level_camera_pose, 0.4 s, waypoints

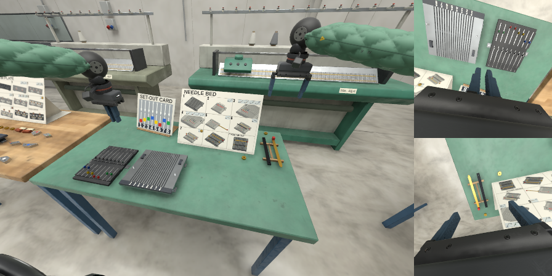R 332 220 601, 0 100 0, -98 0 20, 110. L -393 308 543, 0 100 0, -98 0 20, 12. Base. Head 12 37. Camera 590, 0 60 80, 100 0 0
R583555400500600500402500520110 L402577386500600500402500520012 B500500500 E500500

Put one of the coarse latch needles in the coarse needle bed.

L373601389500600500402500520012
